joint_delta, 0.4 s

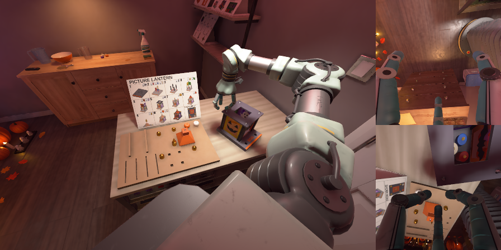R joints 108 81 -109 91 -120 107 13, 403 -554 205, 0 2 -100, -79 62 1, 33, tips 0 -25 146, 21 12 145, -21 12 145. L joints 49 96 -37 116 -124 124 -110, 308 502 277, 0 0 -100, 0 -100 0, 142, tips 0 82 147, 71 -41 147, -71 -41 147. Torso joints 409. Base. Head -40 46. Camera 85 -53 646, 53 -45 -72, -65 -76 0

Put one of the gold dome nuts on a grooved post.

R445346490483571398539505t500498501i502501501m498501501 L501501498501502497502500 B500500500
